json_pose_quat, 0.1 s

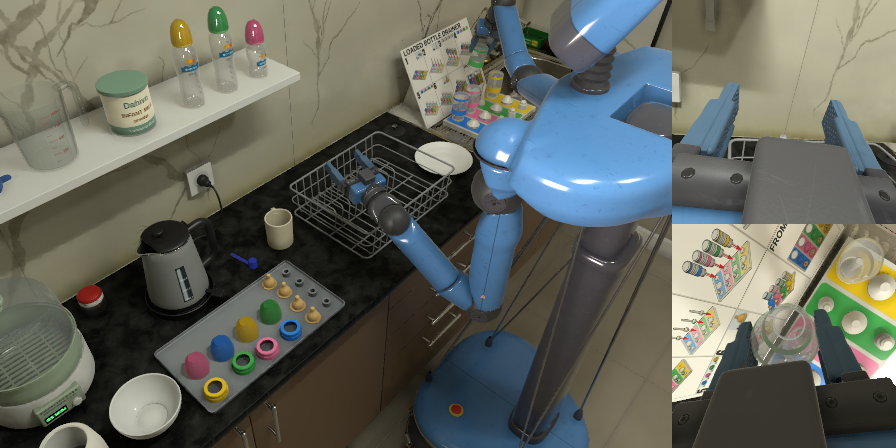R 661 -663 245, 37 -20 -91, -74 -65 -15, 55. L 500 248 288, 95 -22 20, -23 -97 3, 80. Base. Camera -331 1143 1152, 52 -54 -66, -73 -69 -1
{"right": {"position": [0.661, -0.663, 0.245], "rotation": [0.015, 0.883, -0.417, 0.214], "gripper": 0.055}, "left": {"position": [0.500, 0.248, 0.288], "rotation": [0.101, 0.628, -0.060, 0.769], "gripper": 0.080}, "base": [0.000, 0.000, 0.000]}

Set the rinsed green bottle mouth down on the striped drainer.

{"right": {"position": [0.642, -0.691, 0.225], "rotation": [0.070, 0.888, -0.416, 0.184], "gripper": 0.044}, "left": {"position": [0.498, 0.255, 0.295], "rotation": [0.052, 0.599, -0.089, 0.794]}}
